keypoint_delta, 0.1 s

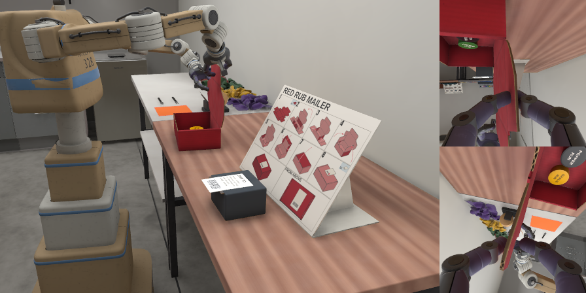R -8 232 1390, 3 62 78, -95 26 -17, 12, tips 0 -13 146, 0 16 147. L -46 332 1587, 39 41 -83, 90 0 43, 0, tips 0 6 145, 0 -7 146. Base. Camera 502, 0 35 94, 100 0 0

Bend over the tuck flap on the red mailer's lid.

R485507497513488503533491506t500505500i500495500 L500499500504501502496501498t500471480i500541468 B500500500
